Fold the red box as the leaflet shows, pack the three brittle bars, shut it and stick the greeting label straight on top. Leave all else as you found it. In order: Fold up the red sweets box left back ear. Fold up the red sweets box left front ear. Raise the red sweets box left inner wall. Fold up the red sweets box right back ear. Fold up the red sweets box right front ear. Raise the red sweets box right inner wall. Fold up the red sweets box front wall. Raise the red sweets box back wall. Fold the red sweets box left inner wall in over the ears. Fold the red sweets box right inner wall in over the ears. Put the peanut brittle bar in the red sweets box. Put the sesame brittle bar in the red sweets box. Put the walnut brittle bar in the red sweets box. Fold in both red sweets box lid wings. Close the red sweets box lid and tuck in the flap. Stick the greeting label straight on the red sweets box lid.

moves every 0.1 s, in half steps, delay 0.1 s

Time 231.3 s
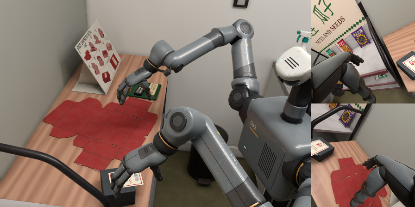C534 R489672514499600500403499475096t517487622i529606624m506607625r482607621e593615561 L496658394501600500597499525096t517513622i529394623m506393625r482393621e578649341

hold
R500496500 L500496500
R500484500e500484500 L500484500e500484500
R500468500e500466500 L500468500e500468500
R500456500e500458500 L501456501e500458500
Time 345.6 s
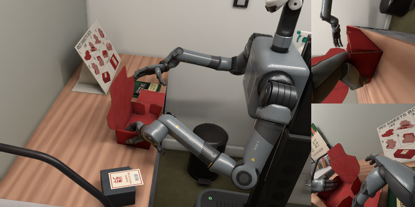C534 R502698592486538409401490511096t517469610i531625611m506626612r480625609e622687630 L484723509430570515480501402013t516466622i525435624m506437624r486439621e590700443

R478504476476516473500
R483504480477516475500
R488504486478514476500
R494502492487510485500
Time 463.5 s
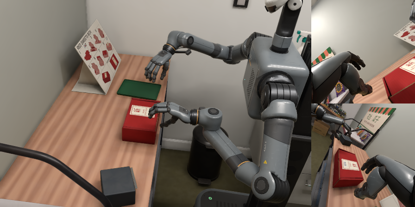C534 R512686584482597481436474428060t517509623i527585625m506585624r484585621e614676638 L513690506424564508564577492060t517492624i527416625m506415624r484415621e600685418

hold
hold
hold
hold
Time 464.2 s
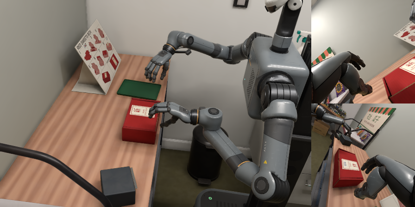C534 R512686584482597481436474428060t517509623i527585625m506585624r484585621e614676638 L513690506424564508564577492060t517492624i527416625m506415624r484415621e600685418

done
